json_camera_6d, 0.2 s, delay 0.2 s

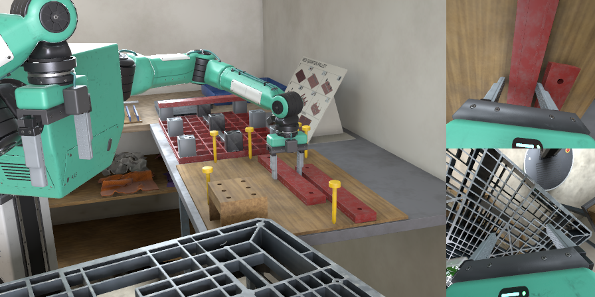R -231 22 774, 4 95 29, 29 -29 91, 110. L 191 74 1590, 4 96 29, 97 -10 22, 68. Base. Camera 576, -4 -95 -29
{"right": {"position": [-0.231, 0.022, 0.774], "rotation": [-0.957, -0.047, 0.285, 0.286, -0.293, 0.912], "gripper": 0.110}, "left": {"position": [0.191, 0.074, 1.590], "rotation": [-0.239, -0.277, 0.931, 0.970, -0.103, 0.218], "gripper": 0.068}, "base": [0.000, 0.000, 0.000]}

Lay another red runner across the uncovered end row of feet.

{"right": {"position": [-0.231, 0.022, 0.774], "rotation": [-0.957, -0.047, 0.285, 0.286, -0.293, 0.912], "gripper": 0.110}, "left": {"position": [0.191, 0.076, 1.590], "rotation": [-0.239, -0.277, 0.931, 0.970, -0.105, 0.217], "gripper": 0.028}, "base": [0.000, 0.000, 0.000]}
